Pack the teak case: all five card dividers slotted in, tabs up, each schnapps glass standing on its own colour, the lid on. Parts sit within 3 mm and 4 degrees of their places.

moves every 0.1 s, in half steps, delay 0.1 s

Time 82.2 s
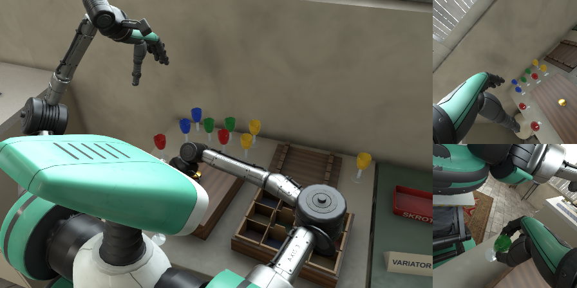C542 R451695399490598482403486480034t515520624i524569626m506569626r490540566l479539559e542648362 L451619462499600501448500415096t515512623i521394624m504394625r487393622l472396602e383636432

R527410496503530497500t501510498i500497499m500495498l501501497e532452463
R552414497502536496500t501510498i500496499r500500497l501501497e545452445
R574432499502538496500t501511498i499495499m499494498r500500497
R594458501503538497500t501513498m499493498l500500498
R607480501503538497500t501513497i499494499r500500497l500500498
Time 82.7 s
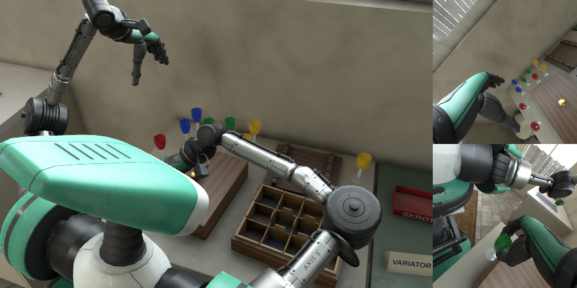C542 R463675400488599488401489508032t515522624i524569625m506569625r490540561l479540555e552635350 L451619462499600501448500415096t515512623i521394624m504394625r487393622l472396602e384636432

R614492500500536497500l500500498e552512418
R617498500500534497500r500501497l500501498e542512422
R615500501502534499500l500501498e536516421
R614500500502534499500
R614500500502534499500r500501498
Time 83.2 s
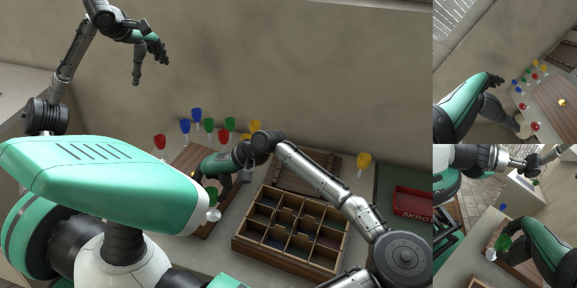C542 R492673401486599494408489539031t515522624i524569625m506569625r490541558l478541552e565636327 L451619462499600501448500415096t515512623i521394624m504394625r487393622l472396602e384636432

R615502501502534499500
R616502503500534500500e510516453
R615500501500534500500t500511498i499495499m500494498r500502499l500501499
R615500501500534500500t500510498i500496499
R614498500502534499500t500511498
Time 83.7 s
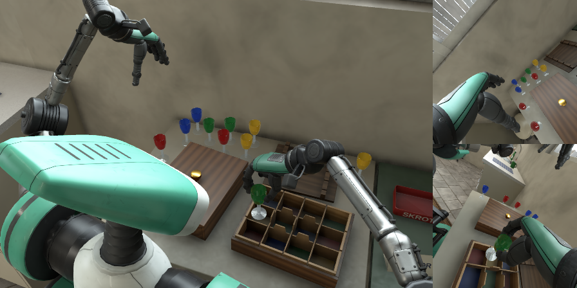C542 R522674402484599499424489564031t515522624i523569625m506569625r490542556l478542551e569641307 L451619462499600501448500415096t515512623i521394624m504394625r487393622l472396602e384636432

R614500500501534502500t500510498
R615500501501534502500t500511498i499495499r499500500e501508489
R615502501500534503500t500510498i499496499e500502497
R615500501501534502500
R612500501501534502500t501511498
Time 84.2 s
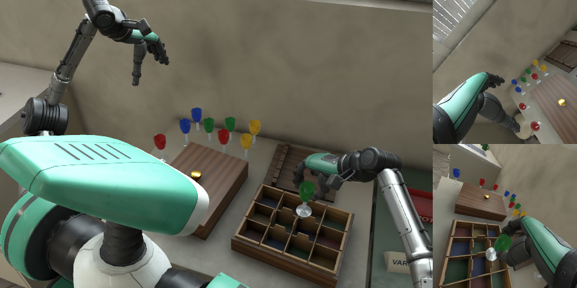C542 R552674403483598504447487584032t515522624i524569625m506569625r490543556l478542551e569644297 L451619462499600501448500415096t515512623i521394624m504394625r487393622l472396602e384636432

R605502499500532503500t501513498i499495499m500493498
R574510499500526503500
R543520499501518502500
R514518499t501513497i500494499
R503508497t501509498i500496499m500495498
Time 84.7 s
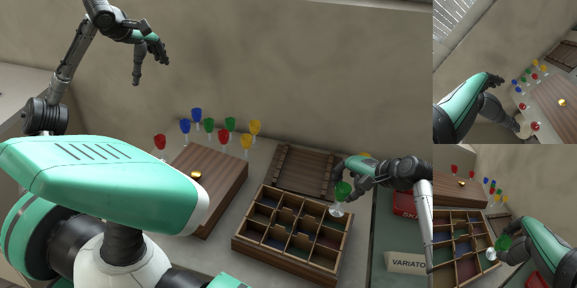C542 R572676403482598508467486593031t515522625i523569625m506569625r490543556l478542551e569646294 L451619462499600501448500415096t515512623i521394624m504394625r487393622l472396602e384636432

hold
hold
Rm500495499
hold
hold
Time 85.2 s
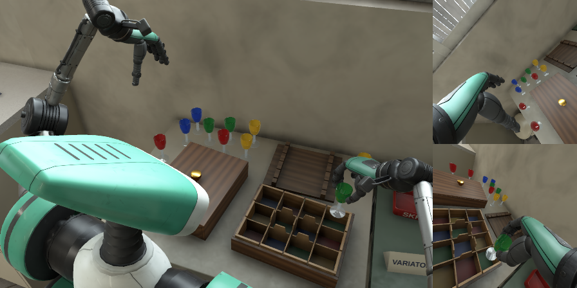C542 R572677404482598508467486593032t515522624i524569625m506569625r490543556l478542551e569646294 L451619462499600501448500415096t515512623i521394624m504394625r487393622l472396602e384636432

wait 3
R496500495
hold
R497500497
hold
R497514497499502498500
R497536497497500500500
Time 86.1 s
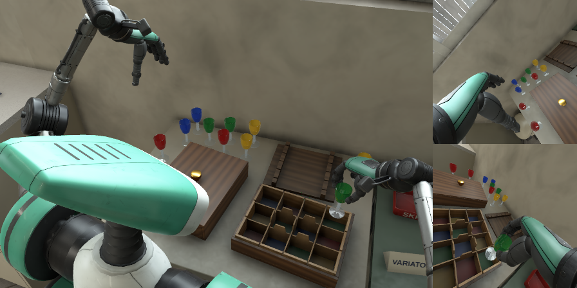C542 R572677403482598508467486593032t515522624i524569625m506569626r490543556l478542551e569646294 L451619462499600501448500415096t515512623i521394624m504394625r487393622l472396602e384636432

R497560497497500500500
R499576498497500500500e504510527
R499574496
R499552496
R499530496
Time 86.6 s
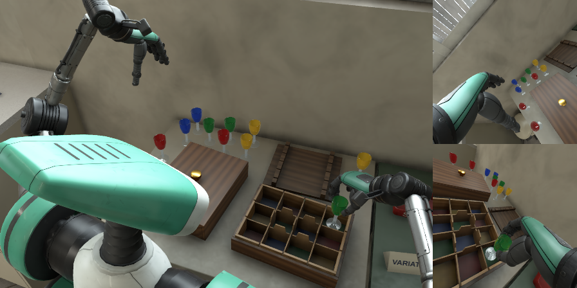C542 R572691403482598506467488594032t515522624i524569625m506569626r490543556l478542551e570649294 L451619462499600501448500415096t515512623i521394624m504394625r487393622l472396602e384636432

R497516497
hold
R497504497
R497502497
hold
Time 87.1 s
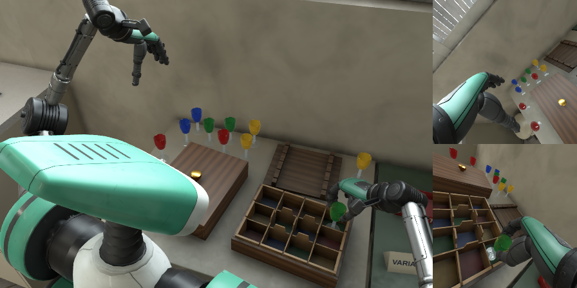C542 R572695403483598506467488594032t515522624i524569625m506569626r490543556l478542551e570650293 L451619462499600501448500415096t515512623i521394624m504394625r487393622l472396602e384636432

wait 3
Rt500505499i500498500m500497499
R499500498500502500500t500501500i500499500m500499500
Rt500499500i500501500m500501500
Rt500499500i500502500m500502500
Rt500498500i500503500m500503500
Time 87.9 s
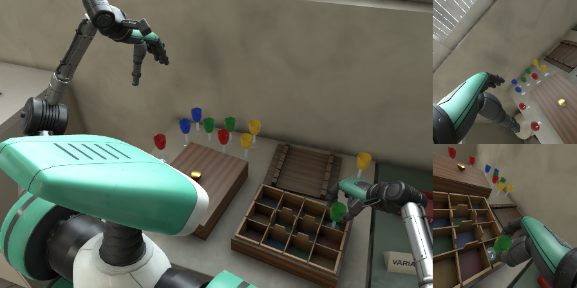C542 R572696403483598506468488594034t515520625i524570625m506570626r490543556l478542551e570650293 L451619462499600501448500415096t515512623i521394624m504394625r487393622l472396602e384636432

R497498497t500497500i500503500m500503500
R497480497500502500500t500492500i500508500m500510500r500499504l500498503
R499460498500506497500t500493500i500508500l500499503
R505440509499516496500t500495500i500507500r500498507l501498506
R513436523499526493500r500500504l501500504
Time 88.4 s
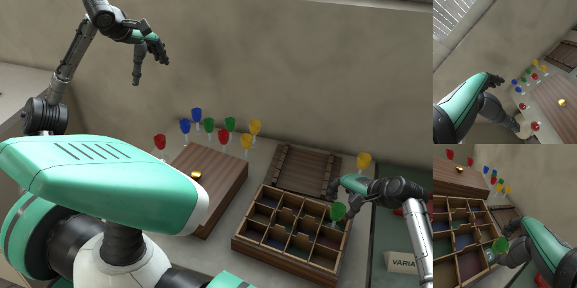C542 R572689404484599507473489596052t514513625i524579625m506580626r490542560l478541554e569648293 L451619462499600501448500415096t515512623i521394624m504394625r487393622l472396602e384636432

R524450542499532493500r500501503e504468559
R534472557499534493500r500500502l500500502
R543488568501536492500r500500502
R545498574501536492500
R547500576504536492500r500499501l500500501
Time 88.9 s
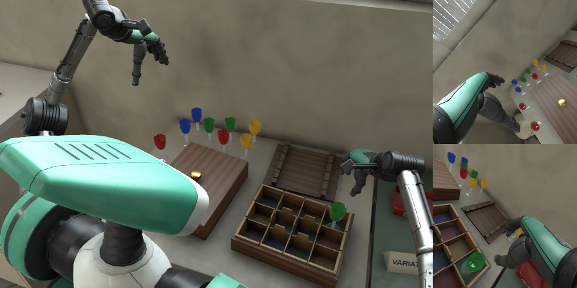C542 R582681420493599510501490600053t514512624i524580625m506581626r490542564l478540558e570642304 L451619462499600501448500415096t515512623i521394624m504394625r487393622l472396602e384636432

R547502576504536492500r500499501
R545504574504536492500e483484602
R545504574504534492500r500499501l501499501e475484606
R545500574506534492500
R544504573506536492500
